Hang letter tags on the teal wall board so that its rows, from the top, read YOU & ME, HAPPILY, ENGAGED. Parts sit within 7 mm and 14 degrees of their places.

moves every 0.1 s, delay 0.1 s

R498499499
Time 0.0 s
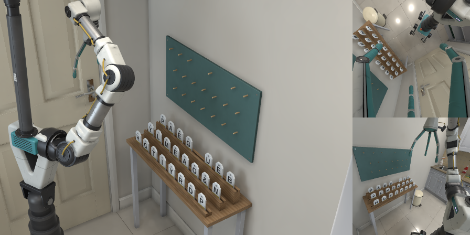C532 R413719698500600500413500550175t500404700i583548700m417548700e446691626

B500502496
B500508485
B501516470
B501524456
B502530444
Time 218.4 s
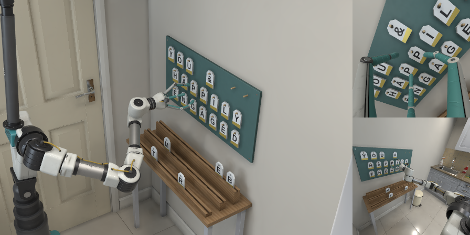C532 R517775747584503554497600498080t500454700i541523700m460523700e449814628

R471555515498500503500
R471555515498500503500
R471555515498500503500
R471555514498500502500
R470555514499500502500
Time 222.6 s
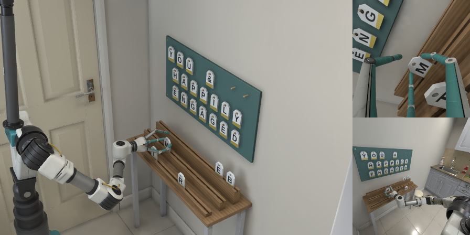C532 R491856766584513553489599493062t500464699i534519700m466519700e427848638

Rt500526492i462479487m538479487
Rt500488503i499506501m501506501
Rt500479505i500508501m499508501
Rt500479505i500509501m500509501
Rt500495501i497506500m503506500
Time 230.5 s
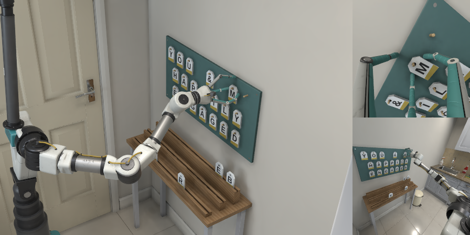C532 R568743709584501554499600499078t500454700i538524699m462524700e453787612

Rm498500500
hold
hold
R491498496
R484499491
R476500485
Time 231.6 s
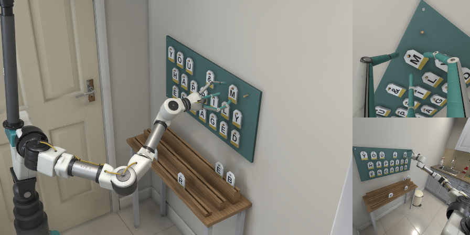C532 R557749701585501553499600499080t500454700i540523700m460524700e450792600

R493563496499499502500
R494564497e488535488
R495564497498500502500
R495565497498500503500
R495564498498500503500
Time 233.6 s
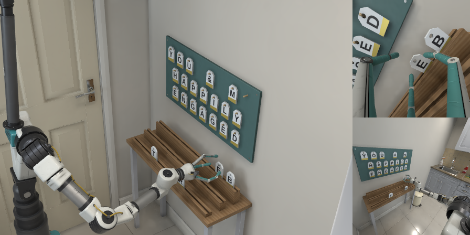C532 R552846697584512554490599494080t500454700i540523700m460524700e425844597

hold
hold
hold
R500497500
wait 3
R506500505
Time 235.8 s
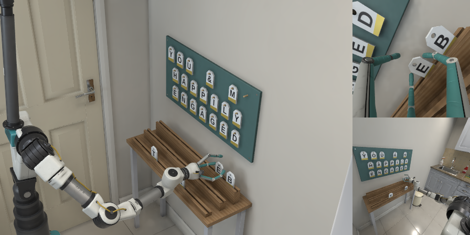C532 R558848700584512554490599494064t500462700i533519700m466520700e427845605

Rt500502500i498499500m502499500
Rt500511498i482492496m518492496
Rt500493502i498504501m502504501
R499497500i498504500m503503500
R499494500i498505501m503504501
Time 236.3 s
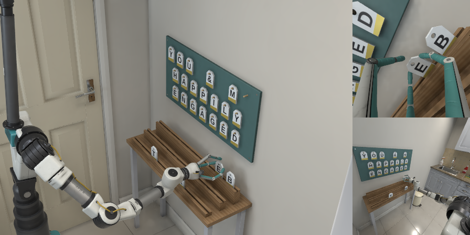C532 R558848700584512554490599494056t500469699i532516700m467516700e427845605

R499487500i497502500m504502500
R499475500i496501500m505500500
R499461501i495499499e516474485
R499448499m505498499e520465481
R499439498i494498499m506498499e521459480
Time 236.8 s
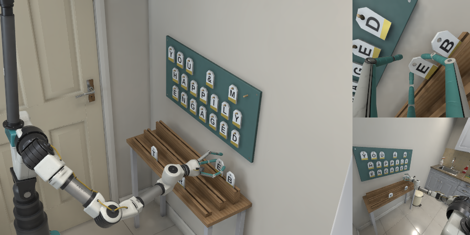C532 R559841700584512553490599494062t500465700i533520700m467520700e430840601

R501434495i494498499e520456481
R502432493500500499500i493497499m507498499
R504431491501500498500
R504432489501500497500m507497499
R506432486502500497500i492497499m508497498
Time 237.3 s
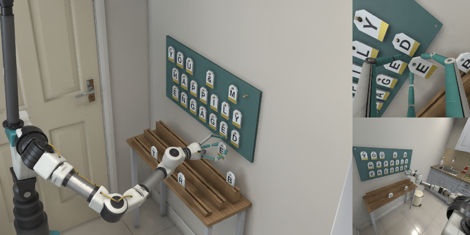C532 R560811698584510553492600495060t500465700i533519700m467519700e440818592

R506432485502500497500
R506432485502500497500
R506432485502500497500i491498499m508498499
R506433485502500497500i490498499
R507433485502500497500m509498499
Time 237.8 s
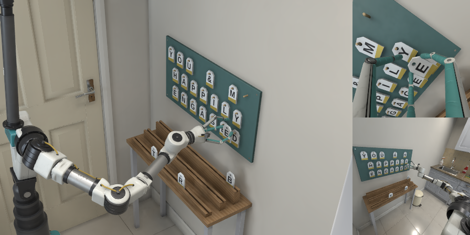C532 R564781691584505554496600498059t500465700i533518700m468518699e443803588

R507433484501500497500i490498498
R507432485i490498498
R509435488i489498498m510498498e507465506
R513440492m511498498
R516453498i489499498
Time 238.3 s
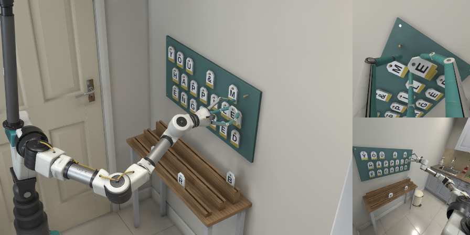C532 R567755685584501554499600499059t500465700i532517700m467518700e445789588

R518468504m512498498
R514483507
R508492506i488499498
Rm513498498
hold
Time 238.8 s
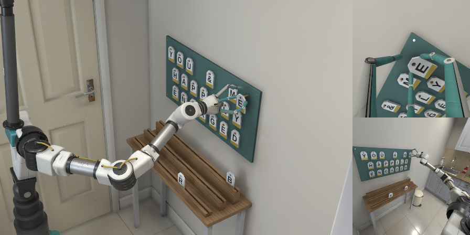C532 R575742686584502554499600499059t500465700i532518700m468518700e449781595

hold
Ri487498498m514498498
hold
Ri487498497
R497499501m515498498
hold
Ri486499498
Rm515498497
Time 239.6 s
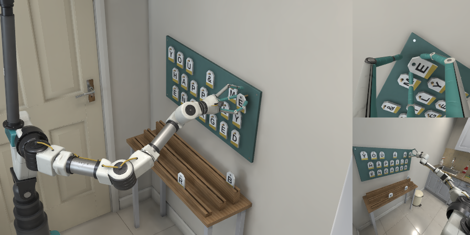C532 R575742686584501554499600499059t500465700i532518699m468518700e449781595

Rm516498497
Ri485498497
R499498501t500496500i487499498m513499498
R502498503i488499498m512500498
R505498505
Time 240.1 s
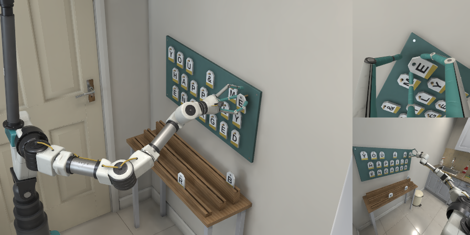C532 R575742686584501554499600499061t500463700i532519700m468518700e449781595

R509498508i488500498
R511499508i489500498m511499498
R510499508
R507500507
R504499504m510499498
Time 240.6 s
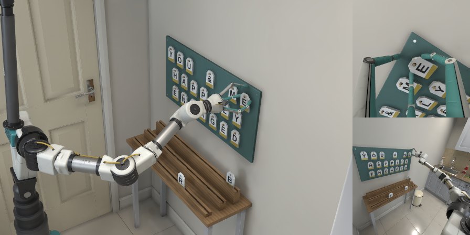C532 R580742689584501554499600499063t500461699i532520699m468519700e451779601

hold
R499499501i490498498
Rm509499498
hold
Rt500497500i493500498m507500498
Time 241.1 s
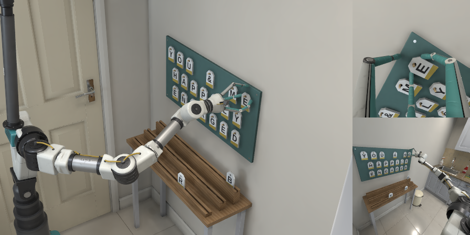C532 R581742689584501554499600499063t500461699i532519699m468519699e451779602

Rt500491500i499503499m501504499
Rt500489500i500504499m499504499
Rt500495500i501504500m498505500
Ri502503500m497503500
Rt500502500i503502500m496502500
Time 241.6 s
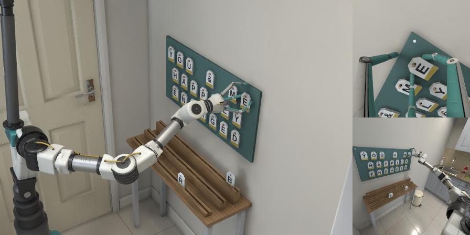C532 R581742690584501554499600499075t500452699i534524698m465524698e451779602

Ri505500501m495500501
Ri505499501m496499501
Rm497499501
Ri502500500
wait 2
R491498497t500495500i505503500m495502500
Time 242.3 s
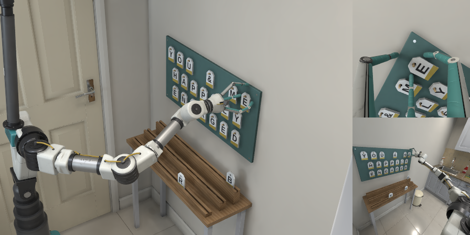C532 R581742689584501554499600499081t500453699i540523699m459524699e451779602

R484498492t500489500i510505500m490505500
R472499483t500484500i514508500m487508500
R463499478t500485500i513508500m487508500
R454499472
R449498470i504502500
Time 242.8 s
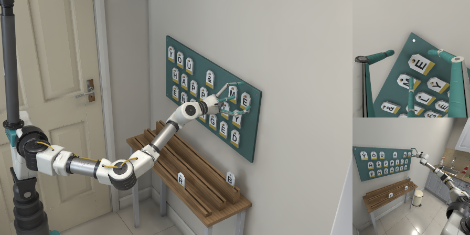C532 R571742683585501553499600499118t500434700i556533699m444533700e446782589

R448498469
R452498472
R461499478
R471499485
R483499492
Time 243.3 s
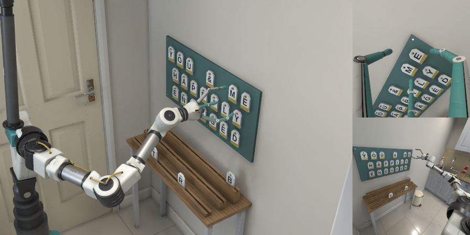C532 R552742671585501553499600499122t500433700i558534699m442534700e436783571

hold
hold
hold
hold
hold
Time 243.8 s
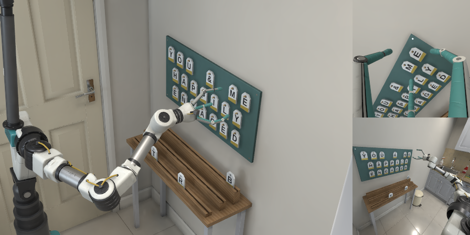C532 R549742669584501554499600499122t500433700i558534699m442534700e435783569

hold
hold
hold
hold
hold
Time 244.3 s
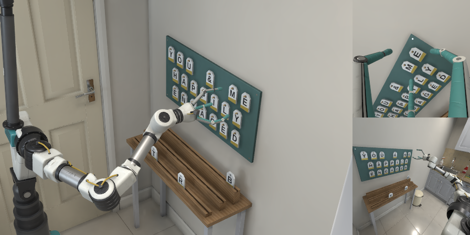C532 R549742669584501554499600499122t500433700i558534699m442534700e435783569

done
